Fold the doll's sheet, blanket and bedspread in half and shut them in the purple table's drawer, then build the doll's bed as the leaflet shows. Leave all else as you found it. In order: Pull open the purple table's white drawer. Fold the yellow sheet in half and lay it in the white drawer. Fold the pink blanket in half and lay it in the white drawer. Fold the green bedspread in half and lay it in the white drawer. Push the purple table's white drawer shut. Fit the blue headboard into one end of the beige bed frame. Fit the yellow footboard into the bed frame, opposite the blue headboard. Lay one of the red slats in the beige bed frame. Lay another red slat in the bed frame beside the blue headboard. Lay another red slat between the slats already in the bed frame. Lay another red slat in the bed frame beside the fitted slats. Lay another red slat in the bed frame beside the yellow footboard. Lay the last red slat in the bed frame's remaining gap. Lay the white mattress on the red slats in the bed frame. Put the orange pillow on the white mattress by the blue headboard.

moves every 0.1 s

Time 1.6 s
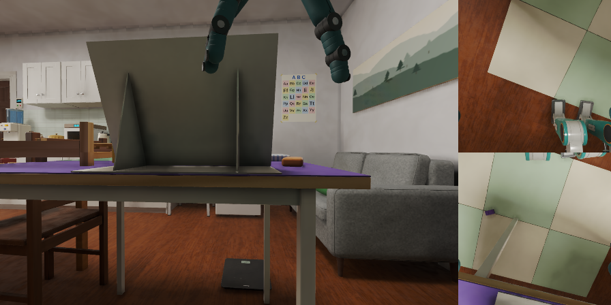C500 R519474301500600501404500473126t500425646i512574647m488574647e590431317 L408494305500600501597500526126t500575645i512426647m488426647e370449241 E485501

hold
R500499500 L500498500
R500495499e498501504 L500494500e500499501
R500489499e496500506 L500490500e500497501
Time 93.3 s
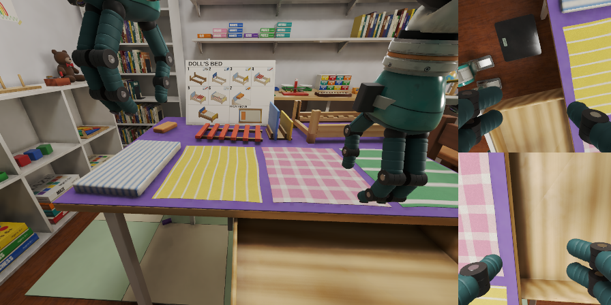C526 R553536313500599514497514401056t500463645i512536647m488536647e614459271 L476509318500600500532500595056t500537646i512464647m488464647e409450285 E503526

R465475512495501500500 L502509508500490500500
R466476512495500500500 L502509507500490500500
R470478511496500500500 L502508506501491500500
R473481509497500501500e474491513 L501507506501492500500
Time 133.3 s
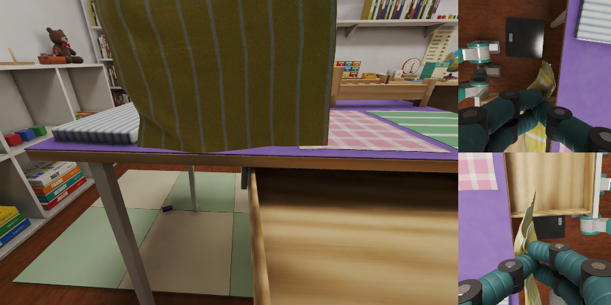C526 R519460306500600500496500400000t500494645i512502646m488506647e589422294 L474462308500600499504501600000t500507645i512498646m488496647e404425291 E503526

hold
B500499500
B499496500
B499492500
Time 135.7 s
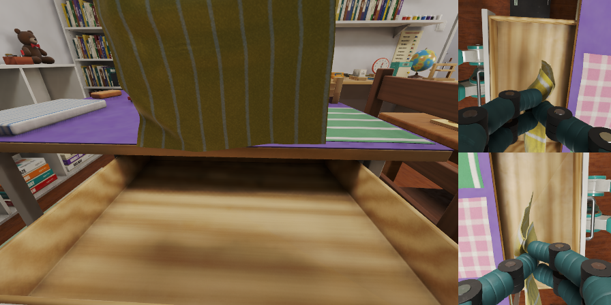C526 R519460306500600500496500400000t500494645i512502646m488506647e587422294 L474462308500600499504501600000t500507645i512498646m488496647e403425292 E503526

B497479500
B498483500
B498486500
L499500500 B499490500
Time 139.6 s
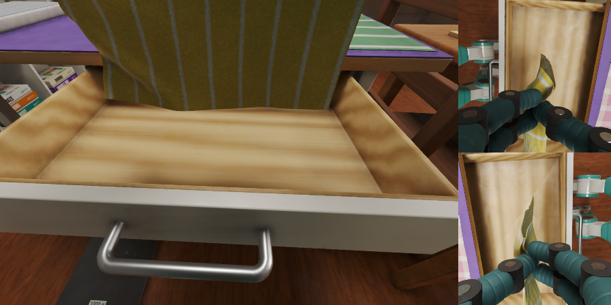C546 R519467296500600500497500400000t500494645i512502646m488506647e593418297 L474465297500600500503500600000t500507645i512498646m488496647e401420293 E503546

R500515489 L500513489
R500515490 L500513490
R500516490 L500514490
R499516490 L499515490
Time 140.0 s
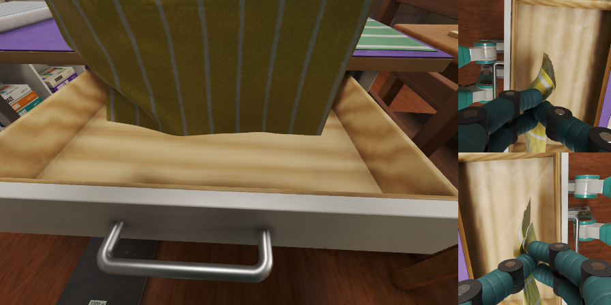C546 R519474291500600500497500400000t500494645i512502646m488506647e593420298 L474470293500600500503500600000t500507645i512498646m488496647e400421293 E503546

R499517490 L499516490
R499517491 L500517491
R500517492 L500518493e499503501
R500518494 L500518495
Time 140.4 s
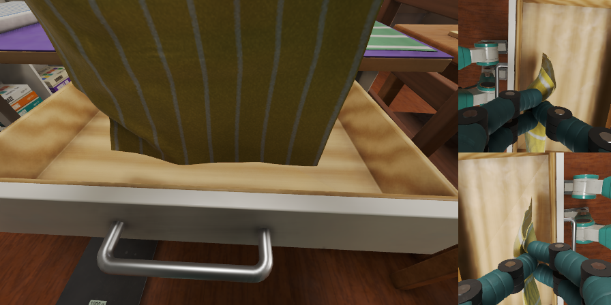C546 R519481288500600500497500400000t500494645i512502646m488506647e592423299 L474478289500600500503500600000t500507645i512498646m488496647e400423293 E503546

R500518498 L500518497
R500519501e500507503 L500519500
R500518503 L500519503
R500518505 L500518506
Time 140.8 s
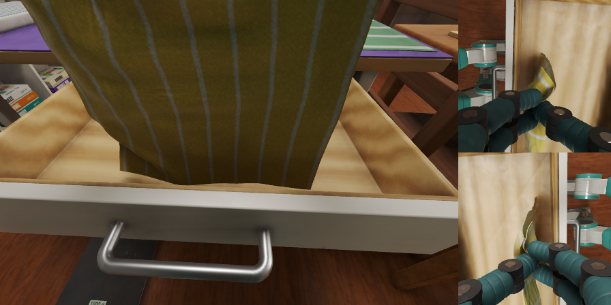C546 R519489288500600500497500400000t500494645i512502646m488506647e592426301 L474486290500600500503500600000t500507645i512498646m488496647e400426295 E503546

R501517507 L500516507
R501515509 L500515509
R501514511 L500514511
R501514512 L500513512
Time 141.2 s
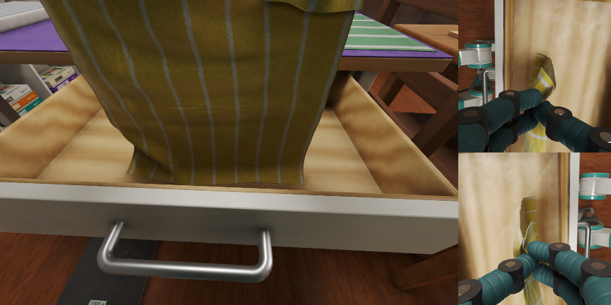C546 R519496292500600500497500400000t500494645i512502646m488506647e593431302 L474492294500600500503500600000t500507645i512498646m488496647e400431297 E503546

R501513514 L501513514
R501512516 L501513515
R501512516501500500500 L500512516
R501512516 L500512516
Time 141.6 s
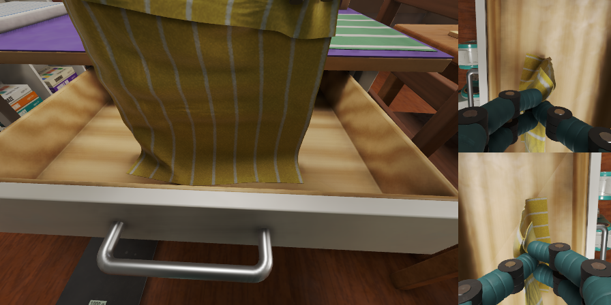C546 R519501299500600500497500400000t500494645i512502646m488506647e593436303 L474498300500600500503500600000t500507645i512498646m488496647e400435298 E503546

R501513515 L501512515e500503502
R501513514 L501512514e501503502
R501513514e500505502 L501512514
R501513514 L500513514
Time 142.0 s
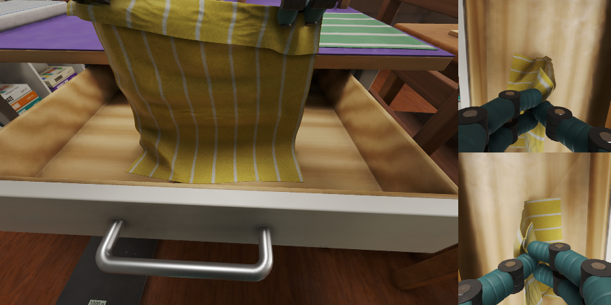C546 R520506305500600500497500400000t500494645i512502646m488506647e593439304 L475503306500600499503501600000t500507645i512498646m488496647e400436299 E503546

R500512514 L500512514
R501513514 L500513514
R501513514 L501513514
R501513513 L501513514
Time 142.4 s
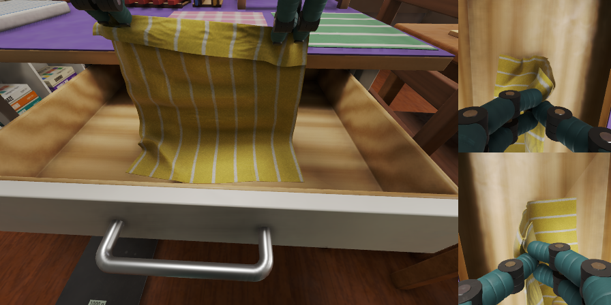C546 R520511311500600500497500400000t500494645i512502646m488506647e593442305 L475508313500600500503500600000t500507645i512498646m488496647e401440301 E503546

R501514513 L500513513
R501513513 L500514512
R501513512 L501513512
R500513510 L501513511
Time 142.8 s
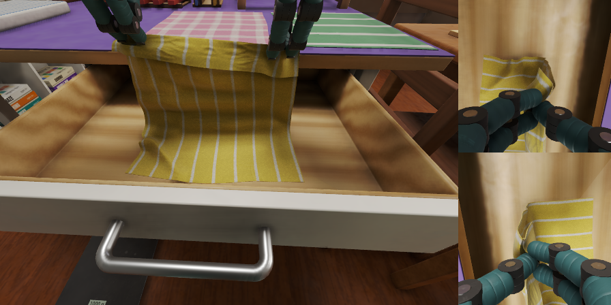C546 R520516316500600500497500400000t500494645i512502646m488506647e593446306 L475513317500600499503501600000t500507645i512498646m488496647e403444303 E503546

R500512509 L500512509
R500511507 L499510507
R501508505 L500508505
R501506504 L500507505
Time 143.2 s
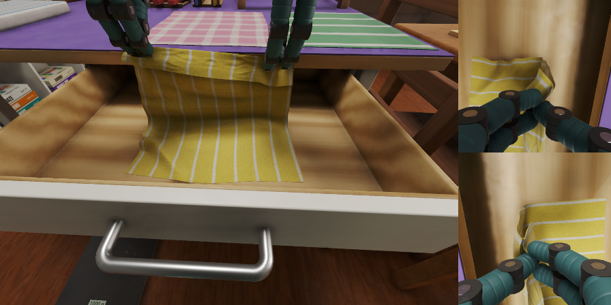C546 R520521319500600500497500400000t500494645i512502646m488506647e592449306 L475518321500600500503500600000t500507645i512498646m488496647e403446303 E503546

R500504503 L500504503
R500503502 L500502501
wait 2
L500500500
hold
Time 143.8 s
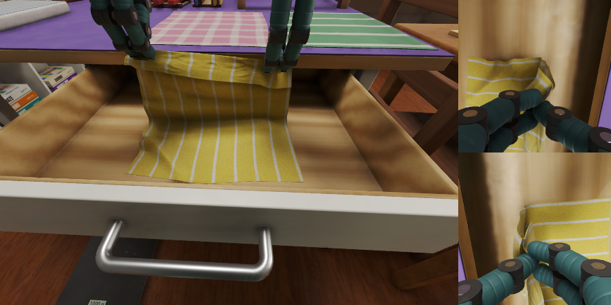C546 R520522320500600500497500400000t500494645i512502646m488506647e592450306 L475519322500600500503500600000t500507645i512498646m488496647e404447304 E503546

hold
R500501498 L500502498
R500503496 L501503495
R501506492 L501506491
R501507489 L501509489
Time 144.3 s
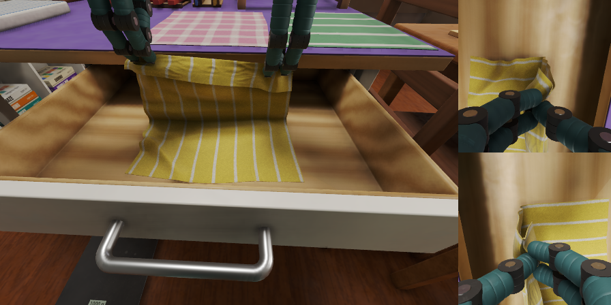C546 R520523318500600500497500400000t500494645i512502646m488506647e592450306 L476520319500600500503500600000t500507645i512498646m488496647e404448304 E503546

R501508488 L500511487
R500509488e499501500 L500511486
R500510488 L501512487501500500500
R501510488 L501513487
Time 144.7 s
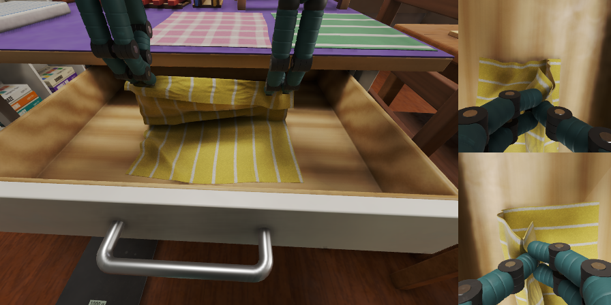C546 R520528313500600500497500400000t500494645i512502646m488506647e592452306 L476526314500600500503500600000t500507645i512498646m488496647e403451304 E503546

R501511488 L500513488
R501511489 L500512489
R501511490 L501513489
R501512490 L501514489
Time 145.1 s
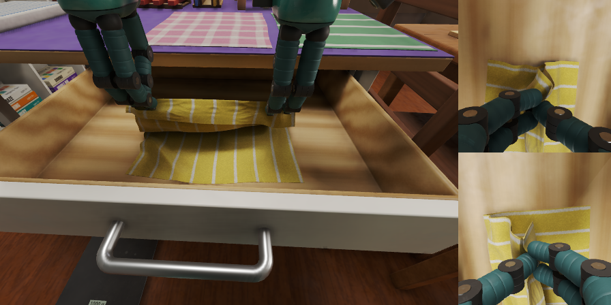C546 R521532308500600500497500400000t500494645i512502646m488506647e593455306 L476531309500600501503499600000t500507645i512498646m488496647e404454304 E503546

R500512490 L501515490e504506502
R500512491 L500515490
R500512492 L500515491
R501513491 L500515491
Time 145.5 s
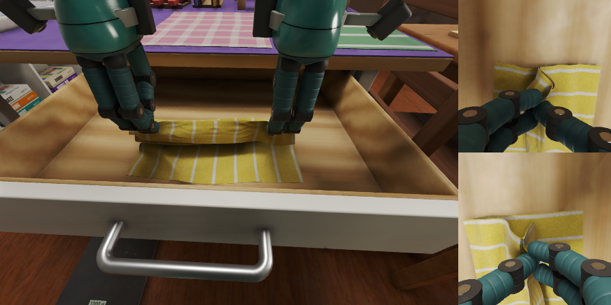C546 R521538305500600500497500400000t500494645i512502646m488506647e592458306 L476538305500600501503499600000t500507645i512498646m488496647e405457305 E503546

R501513492 L501515491
R500512493 L501514492
R500509495 L500511495
R501506497 L500508497
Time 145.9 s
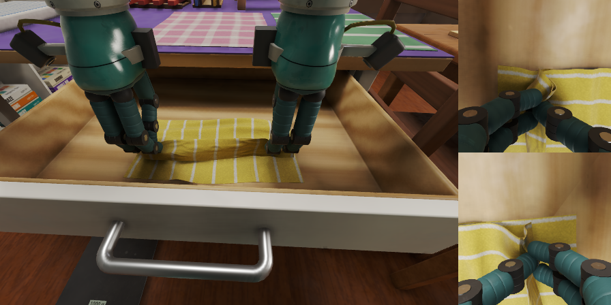C546 R521543302500600500496500400000t500494645i512502646m488506647e592462306 L477544301500600500503500600000t500507645i512498646m488496647e405462305 E503546

hold
R500501500
hold
L499500500
hold
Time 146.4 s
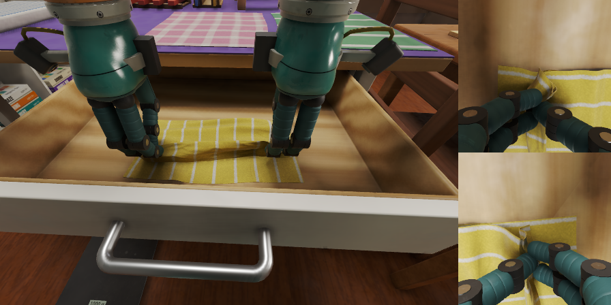C546 R521543301500600500497500400000t500494645i512502646m488506647e592462306 L477545301500600500503499600000t500507645i512498646m488496647e405463305 E503546

hold
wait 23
R500498500 L500499501
R500496501499499499500 L500498502
R500495502 L500497503
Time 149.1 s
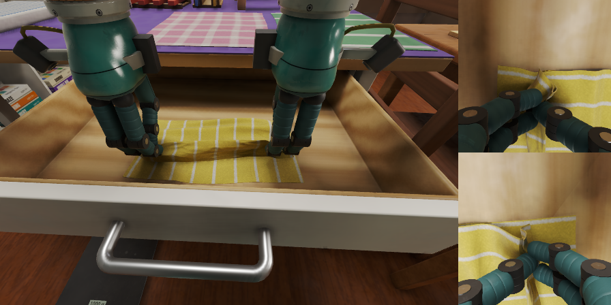C546 R521542302500600500497500400000t500494645i512502646m488506647e592462306 L477544301500600500503500600000t500507645i512498646m488496647e405462305 E503546

R500495503 L500496503
R500495503 L500496503499500500500
R500495502 L500497503
hold
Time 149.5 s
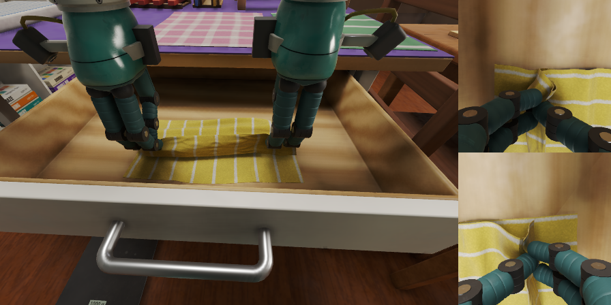C546 R521540303501600499497499400000t500494645i512502646m488506647e592460306 L477543303500600500503500600000t500507645i512498646m488496647e405461305 E503546

hold
L500500500
hold
Rt500526484i500481489 Li500518490
R500500499t500517489i500489493m500485491 Lt500483489i500510493m500513492
R500500498t500500497i500505498m500502497 L500500499t500500497i500494499m500497498
R500500497t500487500i500516500m500513499 L500500497t500513500i500483501m500485500
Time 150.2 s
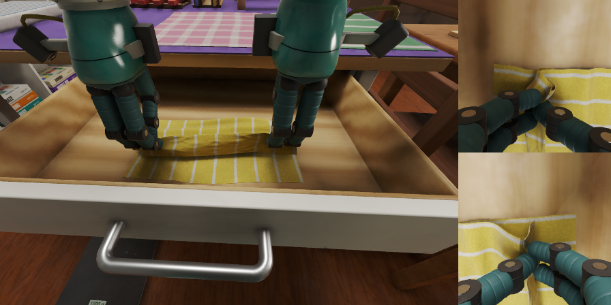C546 R521540302501600499497499400000t500494644i512503645m488506647e592460306 L477543303500600500503500600000t500507644i512497645m488495646e405461305 E503546

R500500497t500484501i500518501m500515500 L500500496t500515501i500481502m500484500
R500500496t500484502i500516502m500514501 L500500497t500515502i500484502m500485501
R500500496501501500500t500493501i500508501m500507501 L500500497t500506501i500493501m500493501
R500500496i500502500m500502500 L500500497i500499500m500498500
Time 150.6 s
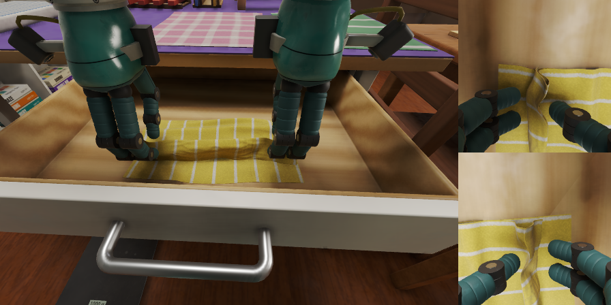C546 R521540301501600500497500400025t500478645i512521646m488520646e592460306 L477543301500600500503500600025t500522645i512479647m488480646e405461305 E503546

R500500496500500501500t500501500 L500500497
R500500496i500499500 L500500497501500501500
R500500497 L500500497
R500500497 L500500497500500500500
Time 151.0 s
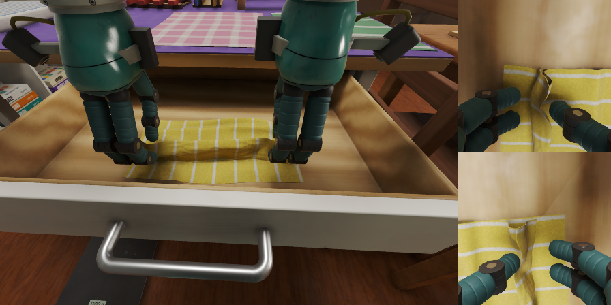C546 R521540299500600500497500400025t500479645i512520646m488520646e592461306 L477543300499600501503500600024t500521646i512480647m488480646e406462305 E503546

hold
R500500499 L500500499
hold
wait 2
R500501501
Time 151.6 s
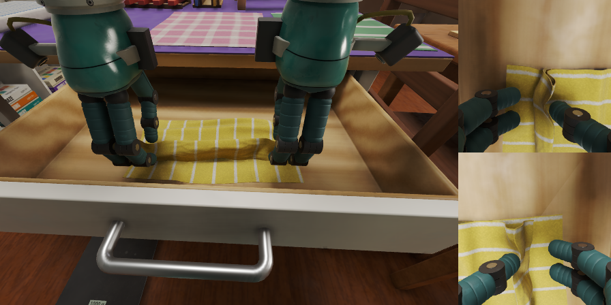C546 R521540299500600500497500400024t500479645i512520646m488520646e592461306 L477543299500600500503500600024t500521646i512480647m488480646e405462305 E503546

R500501502
R500502503 L500501502499500500500
R500503504499500500500 L500501503
R500504505 L500501503499500499500
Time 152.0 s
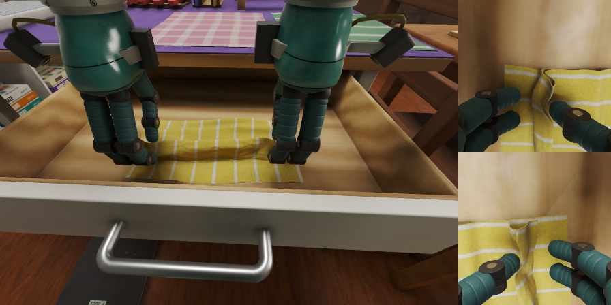C546 R521541300500600499497499400024t500479645i512520646m488520646e592461306 L477543300500600499503501600024t500521646i512480647m488480646e405462305 E503546

R500503505 L500501503
R500503505 L500502504499500500500
R500502505 L500502504
R501502505 L500501505
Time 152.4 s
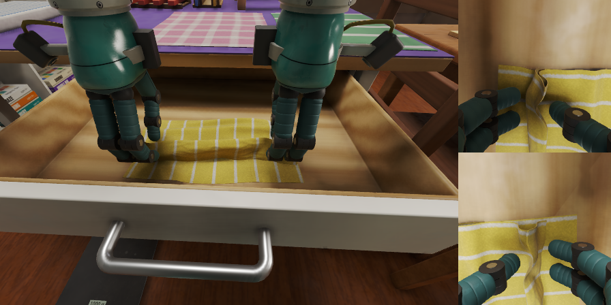C546 R521542302500600499497499400024t500479645i512520646m488520646e592462306 L477543302500600498503502600024t500521646i512480647m488480646e405462305 E503546

R501501506 L500501505
R501501506 L500501506
R500501505 L501502505
R500502505 L501502505e502498501
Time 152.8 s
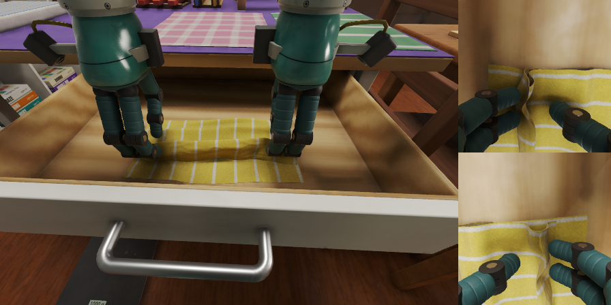C546 R522543305500600499497499400024t500479645i512520646m488520646e593462306 L477544304500600498503502600024t500521646i512480647m488480646e405462305 E503546

R500502505 L500502506e502497501
R500502505 L500502506
R500503505 L500503505
R500503505 L500503505
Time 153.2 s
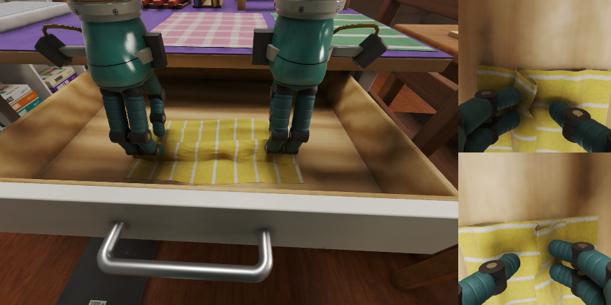C546 R522544307500600499497499400024t500479645i512520646m488520646e592462306 L477545306500600498503502600024t500521646i512480647m488480646e406462305 E503546

R500504504 L500503504
R500505503 L500504503
R500505502 L500505503
R500505502 L500506502
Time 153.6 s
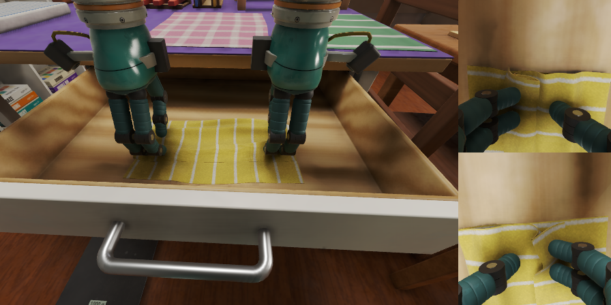C546 R522546308500600499497499400024t500479645i512520646m488520646e592464306 L477547308500600498503502600024t500521646i512480647m488480646e406463305 E503546

R500504501 L500505501
R500503500 L500503500
R500500500 L500500500
hold
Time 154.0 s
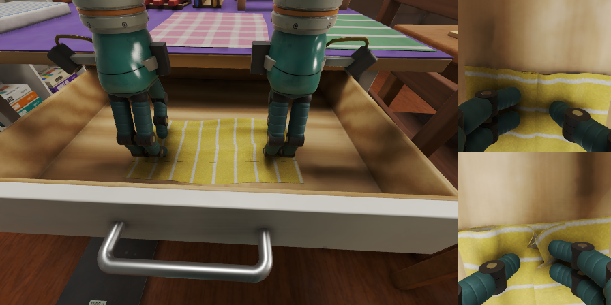C546 R522547308500600499497499400024t500479645i512520646m488520646e592464306 L477548308500600498503502600024t500521645i512480647m488480646e406464305 E503546

hold
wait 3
Rt500496500i500505500m500504500 Lt500504500i500495500m500496500
Rt500487500i500513500m500513500 Lt500514500i500485500m500487500
Rt500483500i500518500m500517500 L500501500t500520499i500479499m500485500
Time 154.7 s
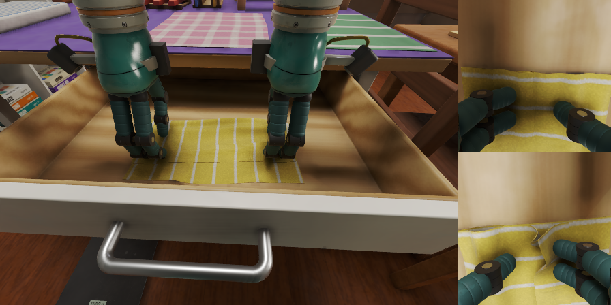C546 R522547308500600499497499400032t500475646i512524647m488524646e592464306 L477548308500600498503502600032t500525646i512476647m488476646e406464305 E503546

Rt500486500i500514500 Lt500513500i500480499
Li500492500m500493500
Lt500502500i500501500
Lt500500501i500501500m500501500
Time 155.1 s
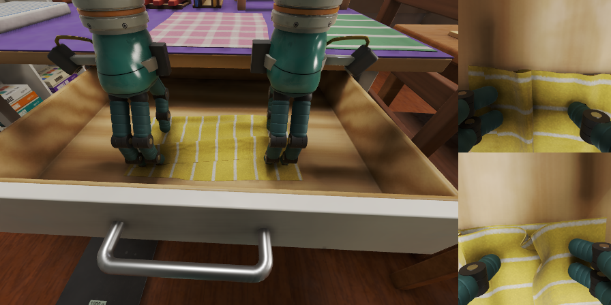C546 R522547308500600499497499400059t500461646i512537647m488537646e592464306 L477548308500600498503502600058t500538645i512461646m488465646e406464305 E503546

R500500499 L500500499t500495500i500504500m500505500
R500500497 L500500497t500490499i500506500m500508499
R500501496 L500500497t500488498i500508500m500509499
R500501497 L500500497t500492498
